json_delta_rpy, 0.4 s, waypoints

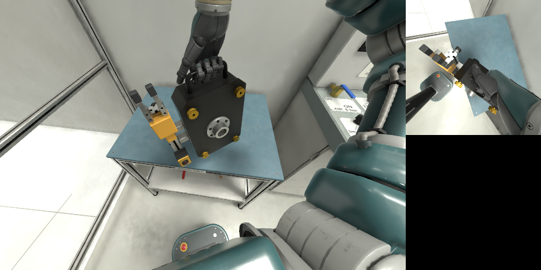R 380 -118 1236, -59 -7 -80, 78 20 -59, 0, tips 55 100 78, 23 51 64, 5 47 59, -12 45 56, -28 42 59. Base. Head -17 52. Camera 129 -31 1420, 58 -17 -79, -29 -96 0

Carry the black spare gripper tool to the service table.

{"arm": {"position": {"x": 6.0, "y": 7.2, "z": 12.5}, "rotation": {"roll": -0.7, "pitch": -3.3, "yaw": 0.0}, "thumb": {"thumb_x": 0.0, "thumb_y": 0.0, "thumb_z": 0.1}, "index": {"index_x": 0.1, "index_y": 0.0, "index_z": -3.7}, "middle": {"middle_x": -0.1, "middle_y": 1.2, "middle_z": -2.6}, "ring": {"ring_x": -0.2, "ring_y": 1.2, "ring_z": -2.6}, "little": {"little_x": -0.1, "little_y": -0.1, "little_z": -1.1}}, "base": {"forward": 30.7, "left": 69.9, "turn_left": -4.9}}
